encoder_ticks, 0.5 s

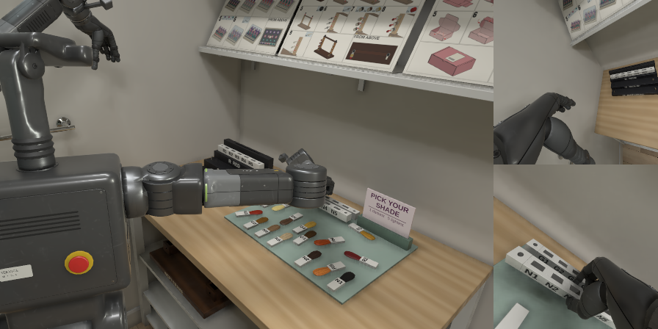R joints 101 102 -107 81 50 -53 68, 318 -793 42, 5 -12 -99, 33 -94 13, 11, tips 15 28 124, 16 64 125, 7 44 68, -10 40 60, -21 40 54. L joints 136 -9 -70 39 89 -90 25, 511 -123 508, 7 -4 -100, -86 50 -8, 96, tips 15 12 123, 21 -106 124, 4 -106 125, -13 -107 122, -28 -104 102. Torso joints 223. Base. Camera -660 -179 650, 87 -30 -39, -31 -95 3
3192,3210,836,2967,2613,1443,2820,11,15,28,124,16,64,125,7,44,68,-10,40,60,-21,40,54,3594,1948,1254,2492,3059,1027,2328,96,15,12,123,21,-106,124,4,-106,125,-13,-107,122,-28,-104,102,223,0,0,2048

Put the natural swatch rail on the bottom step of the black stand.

3222,3218,851,2976,2615,1409,2789,0,16,41,121,17,52,122,7,45,63,-10,42,56,-21,41,51,3594,1948,1254,2493,3059,1027,2328,96,15,12,123,21,-106,124,4,-106,125,-13,-107,122,-28,-104,102,223,0,0,2048
